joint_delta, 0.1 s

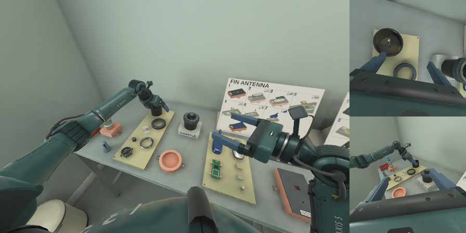R joints 5 22 3 144 -115 69 -17, 391 -103 265, 58 79 -19, 81 -59 1, 110. L joints 61 31 -51 68 -118 69 10, 659 199 98, 43 -29 -86, -31 -94 17, 110. Torso joints 442. Base. Camera 113 14 519, 75 12 -65, 16 -99 0

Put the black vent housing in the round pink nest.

L539502449470474495527500
